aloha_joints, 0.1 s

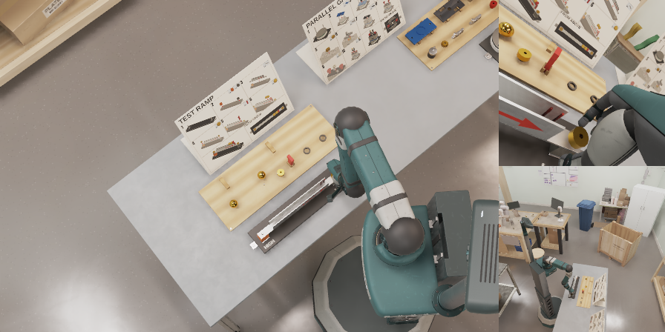R joints 72 80 120 -58 0, 186 -341 68, 0 0 -100, 31 -95 0, 29, tips 15 16 124, 15 77 125, 7 44 74. Torso joints 975. Base. Camera 360 371 2363, 6 -32 -95, -100 5 -8
[1.259, 1.404, 2.100, -1.008, 0.002, 0.30, 0.015, 0.016, 0.124, 0.015, 0.077, 0.125, 0.007, 0.044, 0.074, 0.975, 0.000, 0.000, 0.000]

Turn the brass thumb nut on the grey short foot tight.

[1.244, 1.403, 2.097, -1.004, 0.006, 0.26, 0.015, 0.021, 0.124, 0.015, 0.073, 0.125, 0.006, 0.043, 0.074, 0.975, 0.000, 0.000, 0.000]
